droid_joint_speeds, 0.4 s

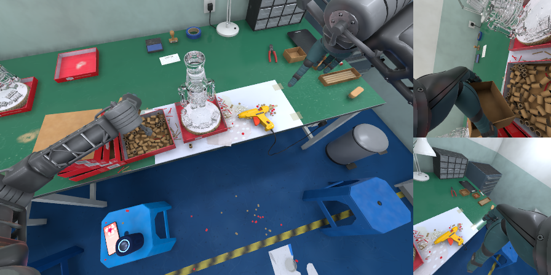R joints 97 34 -75 93 -119 105 -90, 609 -162 1204, 3 12 -99, 78 -62 -5, 96, tips 15 -12 123, 21 106 124, 4 106 125, -13 107 122. L joints 27 60 -36 121 13 -92 30, 513 401 968, -2 60 -80, -100 -5 -1, 96, tips 15 17 120, 22 -107 124, 4 -104 125, -13 -104 122. Torso joints 367. Base. Camera 220 14 1510, 43 10 -90, 23 -97 0

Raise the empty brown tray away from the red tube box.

[0.00, 0.00, 0.00, 0.00, 0.00, 0.00, 0.00, 0.00, 0.000, 0.000, 0.000, 0.000, 0.000, 0.000, 0.000, 0.000, 0.000, 0.000, 0.000, 0.000, -0.12, 0.15, 0.43, 0.03, 0.62, 0.21, 0.17, 0.04, 0.000, 0.000, 0.000, 0.000, 0.000, 0.000, 0.000, 0.000, 0.000, 0.000, 0.000, 0.000, 0.000, 0.000, 0.000, 0.000]
